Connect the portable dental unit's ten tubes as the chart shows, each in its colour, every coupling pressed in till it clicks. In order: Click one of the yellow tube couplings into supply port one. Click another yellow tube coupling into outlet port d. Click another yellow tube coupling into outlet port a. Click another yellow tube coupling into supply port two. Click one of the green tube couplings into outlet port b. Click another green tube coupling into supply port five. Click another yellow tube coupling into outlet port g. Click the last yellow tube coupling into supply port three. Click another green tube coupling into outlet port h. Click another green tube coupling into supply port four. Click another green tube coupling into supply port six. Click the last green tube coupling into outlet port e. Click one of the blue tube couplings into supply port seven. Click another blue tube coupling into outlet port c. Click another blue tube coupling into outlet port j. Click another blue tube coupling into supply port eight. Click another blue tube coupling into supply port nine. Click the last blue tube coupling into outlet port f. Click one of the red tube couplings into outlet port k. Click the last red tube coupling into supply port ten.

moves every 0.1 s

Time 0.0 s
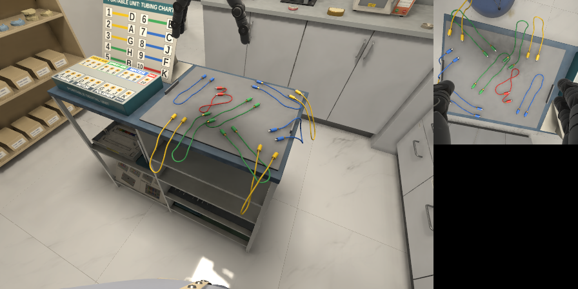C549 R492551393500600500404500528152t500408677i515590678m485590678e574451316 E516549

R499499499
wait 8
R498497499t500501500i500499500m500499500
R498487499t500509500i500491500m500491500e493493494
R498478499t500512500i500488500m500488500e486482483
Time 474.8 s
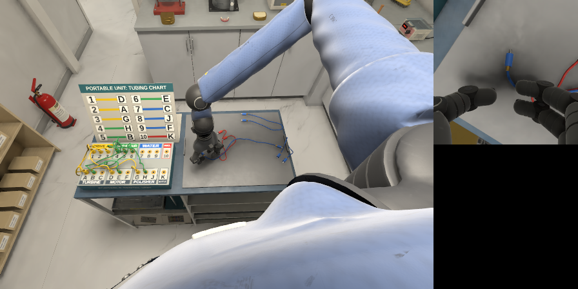C559 R485711365501600501578499562024t500476659i515522660m485522660e566565401 E475558

R500499499500500500500
hold
hold
R495503503497498499500t500498500i500502500m500502500
R492508508495495497500
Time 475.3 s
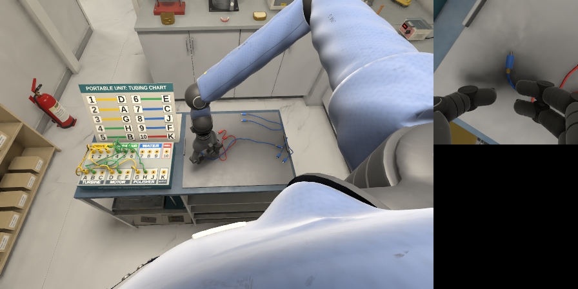C559 R484713366503600498577500564025t500475659i515523660m485523660e565565401 E475558

R491511510494494496500
R492513509495495497500
R496512505497497498500
R500509501
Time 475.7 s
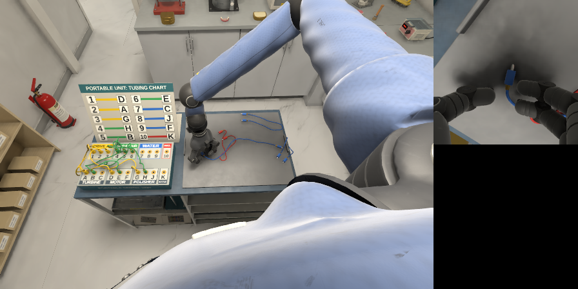C559 R482719369507599491572501569028t500474659i515524660m485524660e559568401 E475558

R501506499
R500504498
hold
hold
hold
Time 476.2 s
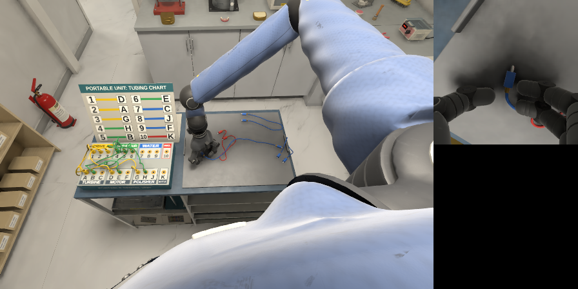C559 R482721369507599492573501569028t500474659i515524660m485524660e558569401 E475558

Rt500506500i500495500m500495500
hold
Rm500495500
Rt500503500i500495500m500495500
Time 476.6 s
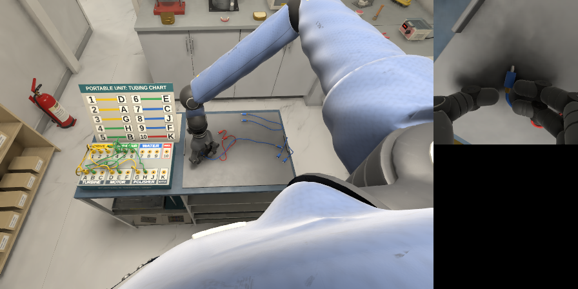C559 R482721369507599492573501569017t500480659i515520660m485520660e558569401 E475558

Rt500502500i500495500m500495500
Rt500502500m500495500
Rt500503500i500495500m500495500
Rt500504500i500495500m500495500
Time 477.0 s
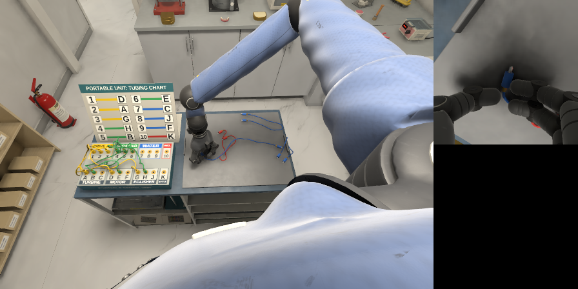C559 R482721369507599492573501569009t500482659i515514660m485514660e558569401 E475558

Rt500504500i500495500m500495500
Rt500504500i500495500m500494500
Rt500504500i500495500
Rt500500499i500499500m500494500
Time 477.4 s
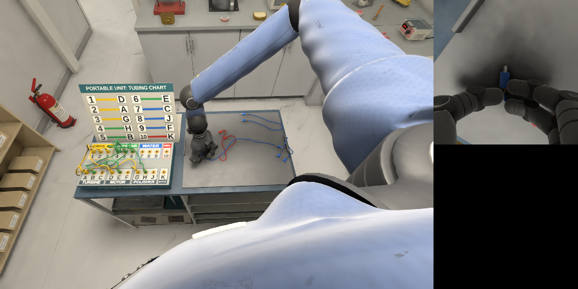C559 R482721369507599492573501569002t500486660i515510661m485509661e558569401 E475558

Ri500500499m500494499
Rt500504498i500497498m500497498
Rt500509496i500493497m500495496
Rt500513493i500490495m500493494
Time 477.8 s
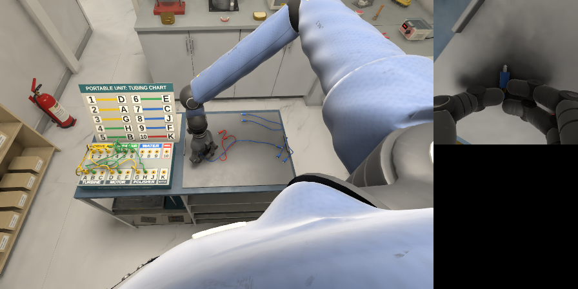C559 R482721369507599492573501569000t500487659i515511661m485505660e558569401 E475558

R500498499t500513492i500489494m500492494
R500496499i500488493m500492495
R500492498
R501489496t500512492i500487493
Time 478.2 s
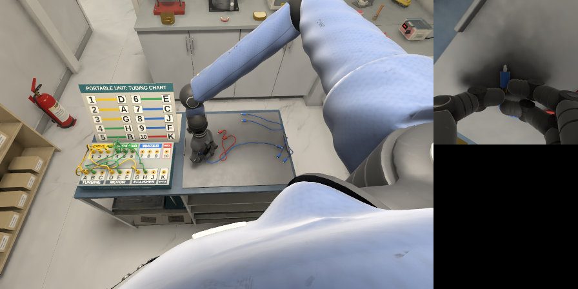C559 R482719369507599492572501569000t500487659i515511661m485503658e559568401 E475558

R503486495e506490501
R505483493e508488501
R506482492e510490500
R506484492e509492500
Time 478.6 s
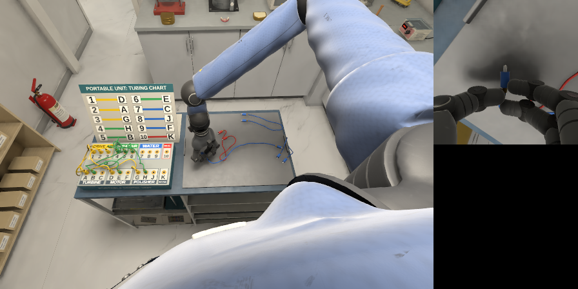C559 R485712366507599492573501569000t500487659i515511661m485503658e562565401 E475558

R503489494e505495500
Re502499500
R499498499
hold
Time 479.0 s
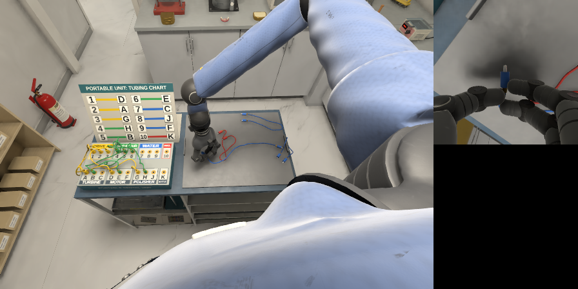C559 R485710366507599492573501569000t500487659i515511661m485503658e563563401 E475558

hold
R500486499
R502471499500501500500
R516449502500504501500e536466497
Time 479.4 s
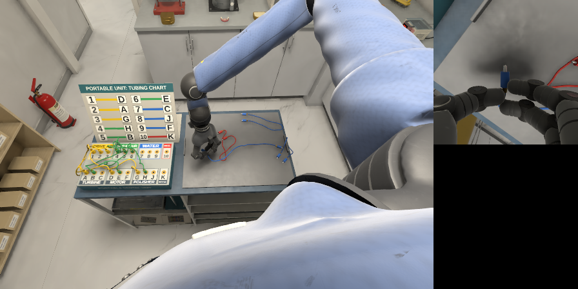C559 R487702366506599492573501568000t500488659i515510661m485502658e565559401 E475558

R532435505500507502500
R539444506499509504500t500511494
R538463506499509506500t500508496i500492497m500497499e576481477
R536471506499509506500t500506497i500494497m500499500e572487473
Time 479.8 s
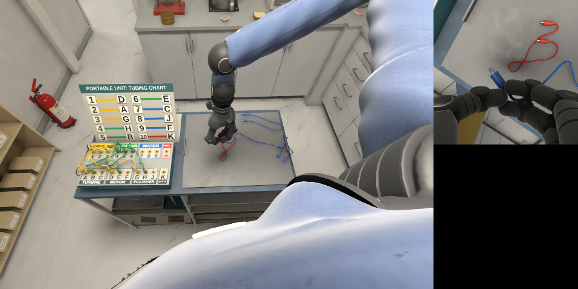C559 R502680370497600491581507558000t500491658i515507660m485501657e594544395 E475558

R535472507498509506500t500503498i500495498m500500501e570490468
R534472507499508506500t500502499i500497499m500501502e572492463
R535472505499508506500e570496458
R536473505499509506500e566500454
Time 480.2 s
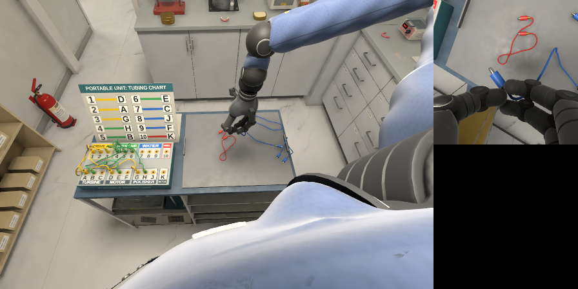C559 R518668373486599491587517546000t500490658i515507660m485502659e625540379 E475558

R536473505500509506500e564502450
R536474507500508505500
R536474506500508505500
R536474506500509505500
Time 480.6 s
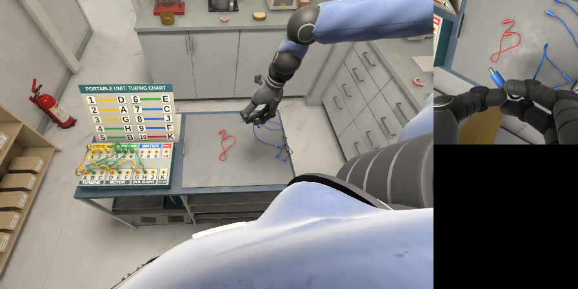C559 R534657377476597494591525534000t500490658i515507660m485502659e651543356 E475558

R536474506500509506500
R536474506500509506500
R537471507501509505500
R539469507501510505500
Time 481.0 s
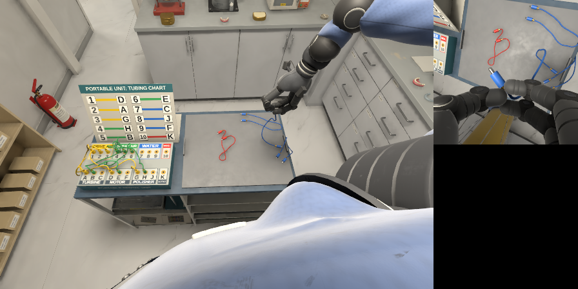C559 R550644380466594498592533522000t500490658i515507660m485502659e670551330 E475558

R540468507501510505500
R541469507502510505500
R540467507501511505500
R539451507500516507500
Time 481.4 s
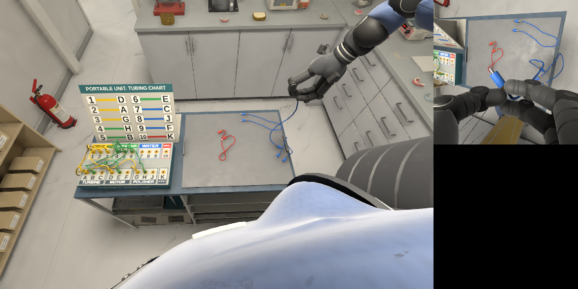C559 R569629384458590507591542506000t500490658i515507660m485502659e680560305 E475558

R537432507500523510500e511526448
R518435502496525511500e507511465
R491451497491524510500e504487488
R471472497486523508500e500480510
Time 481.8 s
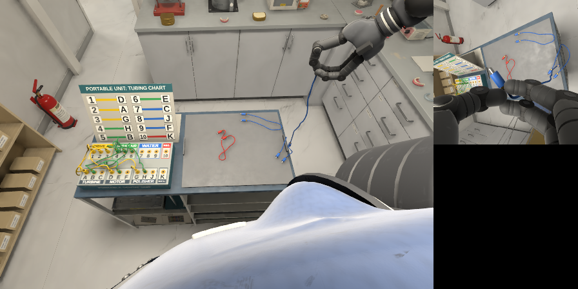C559 R572605386449584517579554470000t500490658i515507660m485502659e683563291 E475558

R462489497482522507500e497486520
R460497498481522506500e495490525
R461499496481522505500e493492527
R462499494481521505500e493491526
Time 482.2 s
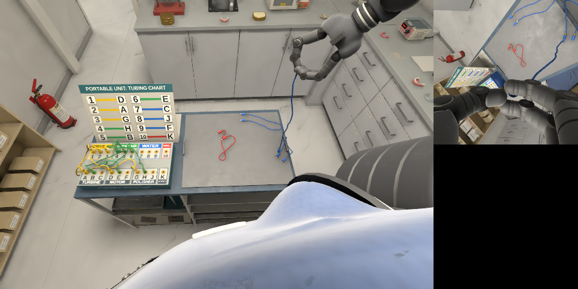C559 R556604384447584511557545431000t500490658i515507660m485502659e681559303 E475558

R462499494481521505500e493489526
R462500493480522504500e491492528
R461497494480522504500
R461499494480521503500
